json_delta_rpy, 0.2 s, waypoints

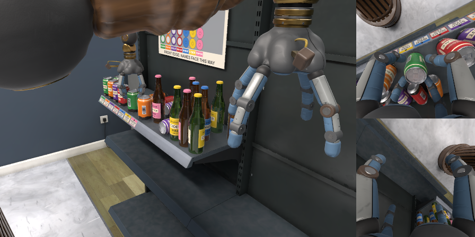R 504 -646 299, 0 0 -100, 0 100 0, 195, tips 0 -110 179, 109 0 179, 0 109 179, -109 0 179. L 638 293 101, 0 0 -100, -36 93 0, 77, tips 0 48 179, 48 0 179, 0 -49 179, -49 0 179. Base. Camera 81 -921 502, 53 76 -38, 82 -57 1

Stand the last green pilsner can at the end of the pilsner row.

{"right": {"position": {"x": -0.2, "y": 0.0, "z": 0.1}, "rotation": {"roll": -0.1, "pitch": -0.1, "yaw": 0.0}, "ring": {"ring_x": 0.1, "ring_y": 0.0, "ring_z": 0.0}}, "left": {"position": {"x": 3.3, "y": -0.7, "z": -0.4}, "grip": 0.33, "thumb": {"thumb_x": 0.0, "thumb_y": -6.0, "thumb_z": -1.0}, "index": {"index_x": -8.0, "index_y": 0.0, "index_z": -2.0}, "middle": {"middle_x": 0.0, "middle_y": 9.0, "middle_z": -2.0}, "ring": {"ring_x": 9.0, "ring_y": 0.0, "ring_z": -2.0}}, "base": {"forward": 0.0, "left": 0.2, "turn_left": 0.0}}
